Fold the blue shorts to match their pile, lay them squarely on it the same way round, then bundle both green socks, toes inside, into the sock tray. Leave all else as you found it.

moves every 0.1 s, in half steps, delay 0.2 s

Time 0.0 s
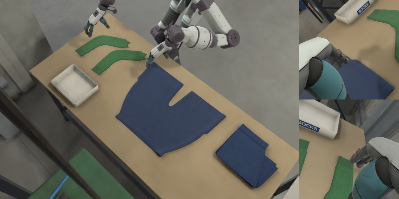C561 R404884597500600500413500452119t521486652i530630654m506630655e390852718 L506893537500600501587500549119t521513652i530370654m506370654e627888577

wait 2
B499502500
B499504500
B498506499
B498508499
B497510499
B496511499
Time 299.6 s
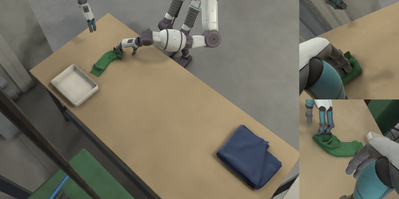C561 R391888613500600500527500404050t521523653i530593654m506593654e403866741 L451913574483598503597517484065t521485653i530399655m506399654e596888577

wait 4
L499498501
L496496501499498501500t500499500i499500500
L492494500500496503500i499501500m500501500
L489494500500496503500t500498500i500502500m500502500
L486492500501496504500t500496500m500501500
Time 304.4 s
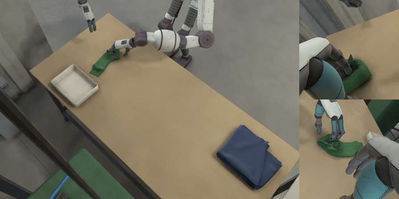C561 R391888613500600500527500404050t521523653i530593654m506593654e403866741 L438914571476597501597524496054t522479653i529405654m506405654e586892581

Lt500501500i501500501
hold
hold
hold
Li499500500
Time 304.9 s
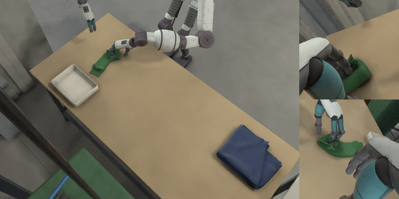C561 R390888613500600500527500404050t521523653i530593654m506593654e403866741 L438914571476597501597524496054t522479653i530405655m506405654e586892581

hold
L499502499500500503500
L500504500501500504500
L500506500501500504500
L500506500500500506500
L500506500500498506500
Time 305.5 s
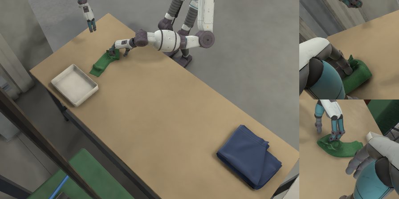C561 R391888613500600500527500404050t521523653i530593654m506593654e403866741 L438914571474597501597526496054t522480653i529405655m506405654e587893581

hold
L499506501500500503500
hold
Lt500499501
hold
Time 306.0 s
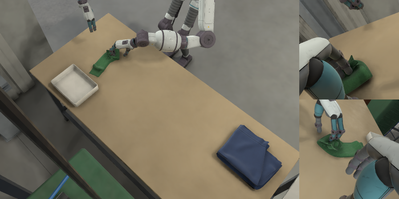C561 R391888613500600500527500404050t521523653i530593654m506593654e403866741 L438914571471596501596529497054t521480653i529405655m506405654e588893582

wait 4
Lt500498499i500501500
L497506500t500497499
L496506501t500494499i500504499m500502500
L494504500t501490499i500507499m500503499
L494504500t501483497i500511498m500506499
L494502500i500509499m500506499
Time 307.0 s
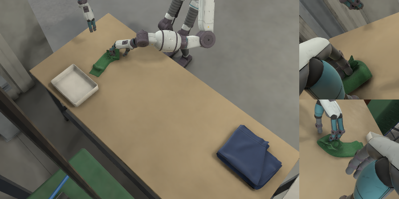C561 R391888613500600500527500404050t521523653i530593654m506593654e403866741 L438914571471596501596529497048t521475653i529408654m506406654e588894582

L494502503t501487497i500509498m500507499
L494502500t499509503i500496502m500499501
L494504500i500495502m500501501
L494504500t499508502i500496501m500499501
L496506501t500495499i500505499m500503500
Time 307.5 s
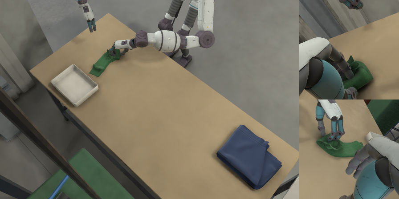C561 R391888613500600500527500404050t521523653i530593654m506593654e403866741 L436915571471596501596529497029t522463652i529416654m506412654e587894583

L496508501t501488497i500509498m500504499
L494506500t502482495i500512497m500506498
L494502500t501489498i500507499m500504499
L494500500t501490497i500507498m500505499
L496504501t500494499i500505499m500504500
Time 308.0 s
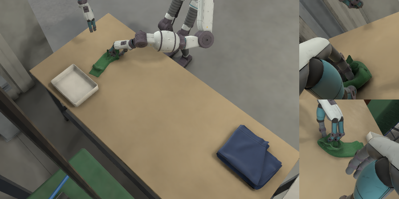C561 R391888613500600500527500404050t521523653i530593654m506593654e403866741 L435915572471596501596529497012t523453649i529424652m506417653e586894583

L494504500t500494499i500506499m500504500
L496504498t500495499m500503500
L494504500t500494498i500507498m500504499
L494506500t500493498i500507498m500504499
L494504500i500507498
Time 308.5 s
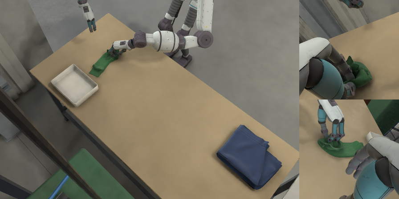C561 R391888613500600500527500404050t521523653i530593654m506593654e403866741 L434916571471596501596529497003t523448649i529427652m506422653e585894583

L494504500t501492498i500507498m500503500
Li500508498
L497506500t501491497m500503500
Li500509498m500503500
Lt500490496i500510497
hold
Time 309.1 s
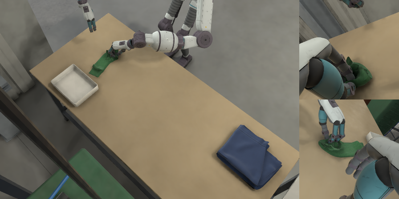C561 R391888613500600500527500404050t521523653i530593654m506593654e403866741 L433916572470596501595530497001t523448650i530428653m506426652e583895583

Lt500489496m500503499
hold
Li499510497
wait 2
L500500500t501488496m500503499
L499498499500498497500i500510496
L497496500500496494500
L496490501500494492500t501487495i500511496
L494482500500492489500
L492474500500490486500
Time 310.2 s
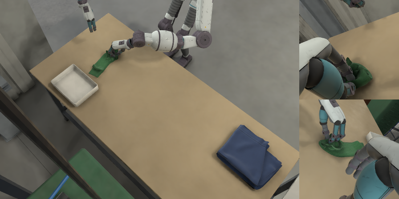C561 R391888613500600500527500404050t521523653i530593654m506593654e403866741 L432915572473596500596528498000t523448651i530428654m506428652e582894583

L489470500502490484500
L487472501502488484500
L487476498502486484500
L486478500502486484500
L483478500500486486500
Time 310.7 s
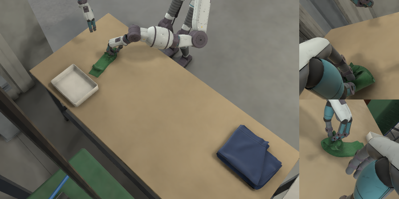C561 R390888613500600500527500404050t521523653i530593654m506593654e403866741 L431909572485599500599515508000t523448651i530428654m506429652e574891581

L482480498500484486500
L482482498502484484500
L480484497503484486500
L482486495502486487500
L482488495502486487500
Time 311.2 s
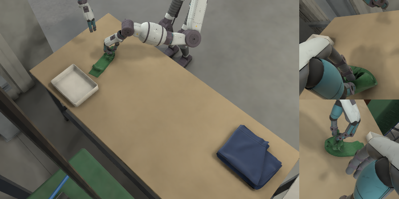C561 R391888613500600500527500404050t521523653i530593654m506593654e403866741 L427904571498600500598502521000t523448651i530428654m506429652e563888580

L483488494503484486500
L483488494505484487500
L485490492503484489500
L483490494503484489500
L483492491505484487500
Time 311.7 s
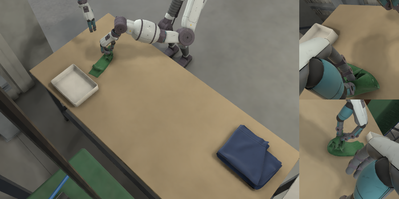C561 R390888613500600500527500404050t521523653i530593654m506593654e403866741 L423901570509600504594490534000t522448651i530429654m506429652e551883579

L483492491506484489500
L483492491505484490500
L486494494503486492500
L487494493503488492500
L492498494502490493500
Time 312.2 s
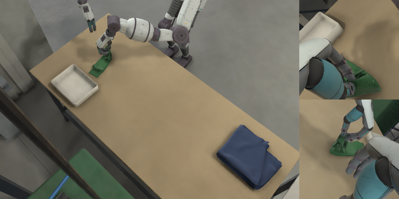C561 R391888613500600500527500404050t521523653i530593654m506593654e403866741 L419899568517598510586480546000t522448651i530429654m506429652e541879580

L493498496500492494500
hold
hold
hold
hold
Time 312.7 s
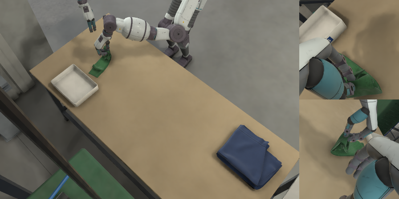C561 R391888613500600500527500404050t521523653i530593654m506593654e403866741 L418898567521597513582475552000t522448650i530429654m506429652e536876581

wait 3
L497500497501498499500
L497500494503496497500
L495500491504494496500
L493502487506492495500
L491504484507490493500e480478494
L488504481506488492500e479468489
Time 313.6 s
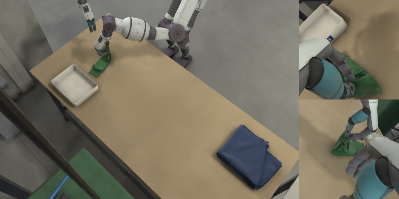C561 R391888613500600500527500404050t521523653i530593654m506593654e403866741 L417898566522596515580473553000t522448650i530429654m506429652e534875581

L488504478506486492500e478464488
L488506478506486492500m500502500e476468492
L491508479507486490500e475474499
L489508480507486490500e472478505
L489508480509486492500i499511496m500502499
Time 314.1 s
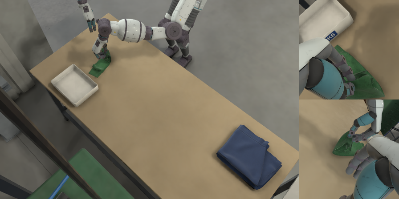C561 R391888613500600500527500404050t521523653i530593654m506593654e403866741 L415899561527593523572464559000t522448650i530429653m506429652e529868579

L489512483509488492500
L491514481509488492500
L489518483509488492500
L489520480509486492500
L489520480509486492500
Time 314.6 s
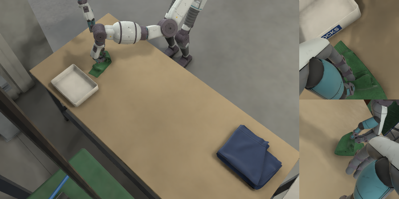C561 R391888613500600500527500404050t521523653i530593654m506593654e403866741 L412902557532588534561453564000t521448651i529429653m506430652e521862581

L492520483507488493500
L493518487506492495500
L495516491504494496500
L497510494
L499504496500498500500
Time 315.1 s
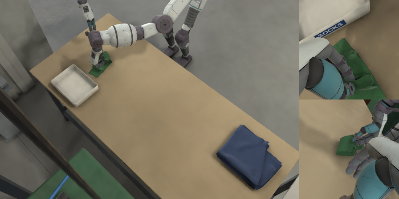C561 R390888613500600500527500404050t521523653i530593654m506593654e403866741 L410907553533583545551444565000t521448651i529429653m506430652e513856584

L499502499500498500500
L500500500
hold
hold
hold
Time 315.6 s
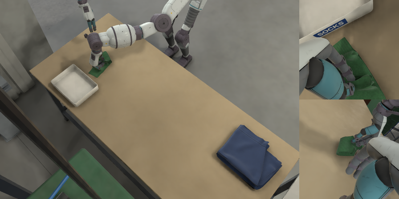C561 R391888613500600500527500404050t521523653i530593654m506593654e403866741 L409908552533582547549443566000t521448651i529429653m506430652e511855585

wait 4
L500502500
L500506500
L500508500499500499500
L499508499
L499506499t502492497i500508497m501500500
L500506497t501502501i500502500m500498502
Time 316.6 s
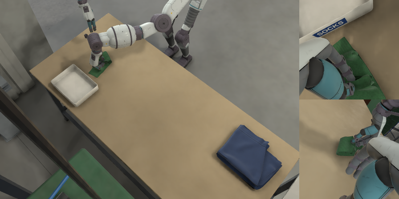C561 R391888613500600500527500404050t521523653i530593654m506593654e403866741 L409909552534582547548443566000t521448651i529429653m506430652e511855585

L500506497t501512502i500494501m500493502
L499504496t500510503i500496501m499496502
L496500496t500512502i500493501m500494501
L496498496t500504501i500498501m500499501
L496498496t500505500i500496500m500496500
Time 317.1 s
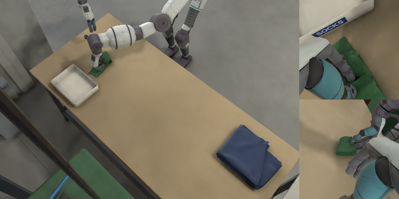C561 R391888613500600500527500404050t521523653i530593654m506593654e403866741 L409911551534582546548443566011t522457652i530426654m506425654e510855586

L497498494t500500499i501500500m500500499
L497496494t500503500i500497500m500497500
Lt500506500i500494500m500494500
Lt500507500i500493500m500493500
Lm500495500
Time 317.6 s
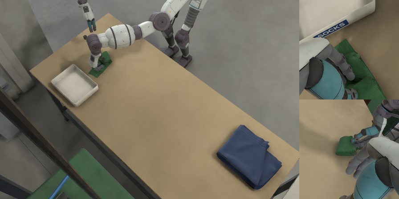C561 R391888613500600500527500404050t521523653i530593654m506593654e403866741 L408910550534582546548443566020t521462653i530422655m506422654e509853586

hold
Li500499500
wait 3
L496492493499502501500t500501500i500499500m500499500
L493484487494502503500t500502500i500498500m500498500
L489472483493502504500t500504500i500497500m500496500
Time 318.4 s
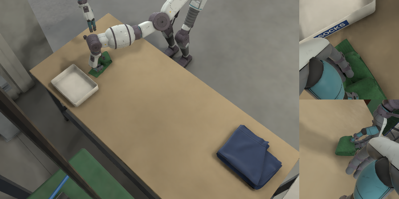C561 R391888613500600500527500404050t521523653i530593654m506593654e403866741 L408910550534582546548443566034t521469653i530415655m506415654e509853586

L489470483491502508500t500502500i500499500m500498500
L492464488488504511500t500504500i500497500m500497500
L501468499486506511500t500502500i500498500m500499500
L505468509484508512500t500504500i500496500m500496500
L508468512485510514500t501501501i500499500m500499500
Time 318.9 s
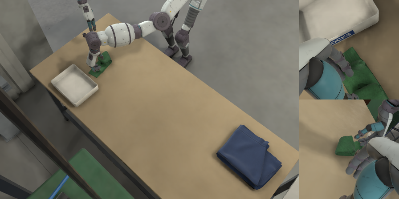C561 R390888613500600500527500404050t521523653i530593654m506593654e403866741 L406904546530587540553450569040t521472653i530412655m506411654e510852584

L508472514485510514500t501504501i500496500m500496500
L509476516485508514500t500501500i500499500m500499500e544524480
L509484519487508512500t500504500i500496500m500496500e544526483
L511488517487508512500t500501500i499500500m500499500
L512496519487508512500t500503500i500497500m500497500
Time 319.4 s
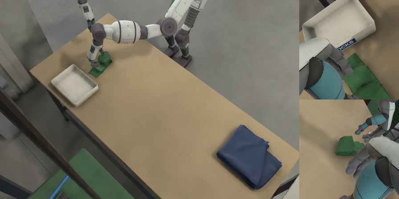C561 R391888613500600500527500404050t521523653i530593654m506593654e403866741 L407896549522594525563467570049t521477654i530407655m506407655e522860579

L512496519485510514500t500501500i500499500m500499500
L514500520487510515500t500503500i500497500m500497500
L515502522490510515500t500501500i500499500m500499500
L515502524490510515500t500503500i500497500m500498500
L516500526488510514500t500501500i500499500
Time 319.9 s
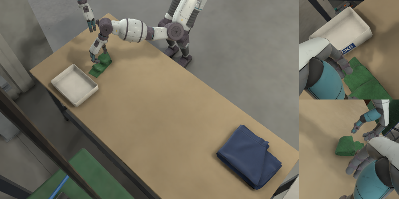C561 R391888613500600500527500404050t521523653i530593654m506593654e403866741 L410895553511599511571484568055t521479653i530404655m506404655e533868576

L516502529488510514500t500503500i500498500m500498500
L516502529487510515500t500501500m500499500
L519502529487510515500t500502500i500498500m500498500
L520502530488510514500m500499500
L518504527490508512500t500502500i500498500m500498500
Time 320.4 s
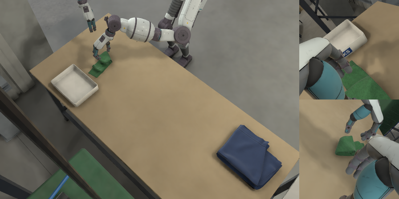C561 R391888613500600500527500404050t521523653i530593654m506593654e403866741 L413895558500600501578500563060t521482653i530402655m505402655e545876576

L515504524491508511500
L512504519494506508500
L507502513497504506500
L504502507
Le507496496
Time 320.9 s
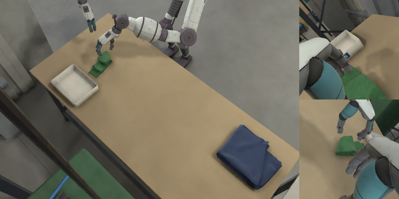C561 R391888613500600500527500404050t521523653i530593654m506593654e403866741 L417895565487599491582516556064t521484653i530400655m505400655e555882577

hold
hold
L501504499499500501500
L501510499t501499500i500501500m500502500
L504516499498500504500t501496500i500502500
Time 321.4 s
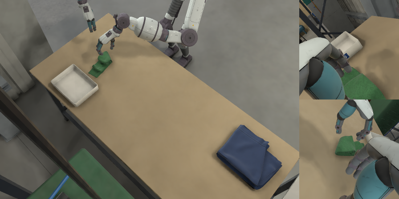C561 R391888613500600500527500404050t521523653i530593654m506593654e403866741 L418896566486599490582517555064t521484653i530400655m505399655e557882577

L504518499497500506500t500498500i500501500
L506524497496500507500t500499500i500501500
L504528496496500507500t500494499i500504499m500503499
L504532499496502507500t500499500i500502500m500502500
L503532500496502507500t500499500e522512506
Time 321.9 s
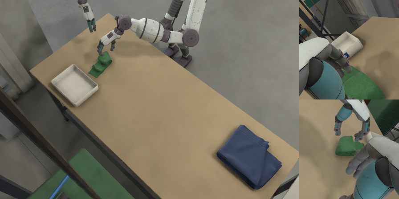C561 R391888613500600500527500404050t521523653i530593654m506593654e403866741 L418899566482598488581521555060t521482653i530401655m505401655e560885578

L503532500497500506500t500492500i500505500m500503500
L501528499497500506500t500499500i500502500m500501500
L500528500497500503500t500501500m500501500
L500524500497500503500
L500514500
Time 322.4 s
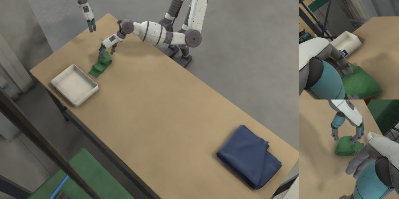C561 R391888613500600500527500404050t521523653i530593654m506593654e403866741 L419907565477596485580527553049t522475653i530406655m506405654e565889580

L500512500
L500506500499500501500
hold
hold
hold
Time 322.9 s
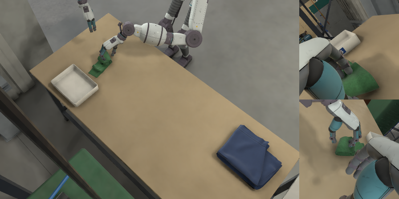C561 R391888613500600500527500404050t521523653i530593654m506593654e403866741 L419911565476596484580529553053t521479653i530405655m506405654e566891582

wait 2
L500502500
L500506500
L500508500
L500510500
L500510500
L501510501501498499500
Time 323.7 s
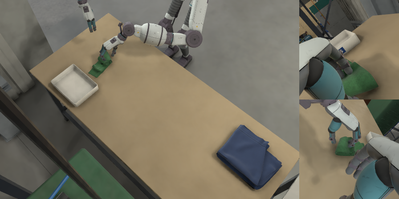C561 R391888613500600500527500404050t521523653i530593654m506593654e403866741 L419912565475595483579530553053t521479653i530405655m506405654e567891582

L500508500
L500508500
L500500500
hold
Lm501500500
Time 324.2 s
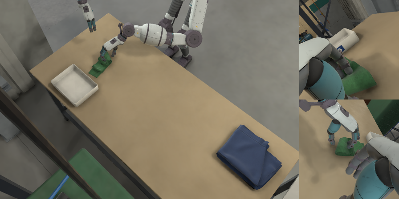C561 R391888613500600500527500404050t521523653i530593654m506593654e403866741 L419914565476596484579529554053t521479653i530405655m506405654e567892583

hold
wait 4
L501502499m499500500
hold
hold
L499504499t500499500i500501500m500501500
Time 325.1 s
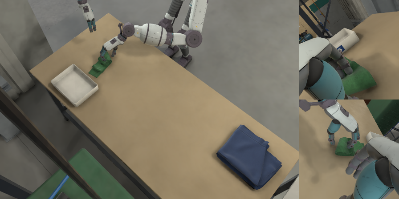C561 R391888613500600500527500404050t521523653i530593654m506593654e403866741 L419914565476596484579529554054t521479653i530405655m506405654e567892583

Lt500498500
L496504498t500494500i500504500m500502500
L494504497t500488498i500508499m500504499
L494504497t501483497i500511498m500506499
L496502496t501485497i500511498m500507499
L494502497t501488497i500509498m500506499
Lt500491498i500508499m500507499
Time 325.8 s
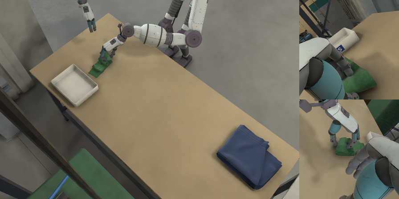C561 R391888613500600500527500404050t521523653i530593654m506593654e403866741 L418914565476596484579529554036t522467652i530413654m506409654e566892583

L496502498t500493499i500506499m500506499
L496504496i500505500m500505500
L496504496t500496500i500505500m500504500
L496504498m500504500
L496504498t500498500
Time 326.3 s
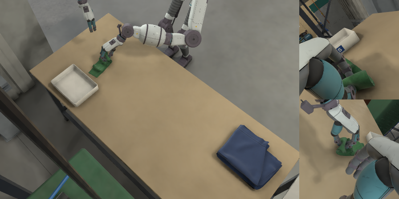C561 R391888613500600500527500404050t521523653i530593654m506593654e403866741 L417914564476596484579529554014t523455649i530423652m506417653e565892583

L494504497m500504500
L496504496t500498500
L496504496t500492498i500506498m501504499
L496506496i500507498m501504499
L494506497t501489497i500509498m500505499
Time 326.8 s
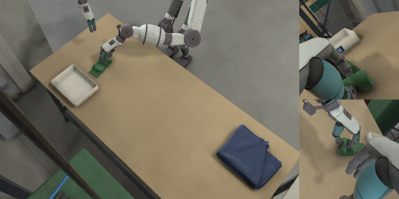C561 R391888613500600500527500404050t521523653i530593654m506593654e403866741 L416914563476596483579529554011t523455650i530425653m505422653e564892583

Lt501489497
L496504498i499509497m500504499
L497506497t501488496i499510497m500505499
L497506497
Lt501487496
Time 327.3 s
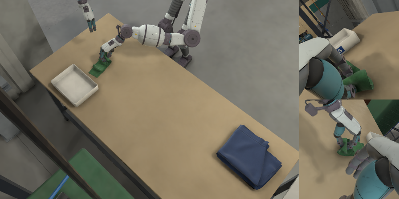C561 R391888613500600500527500404050t521523653i530593654m506593654e403866741 L415915563476596483579529554007t523453651i530426653m506424653e563892583

L499504499i500511497m501505499
hold
Lt501486495
Li500512496m500505498
hold
Lt501485495
hold
hold
Li499512496m500506499
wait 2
Lt501484495
Lm501506498
Li499513496
Li499513495
Lt501483494
Li500514495
Lm500506497
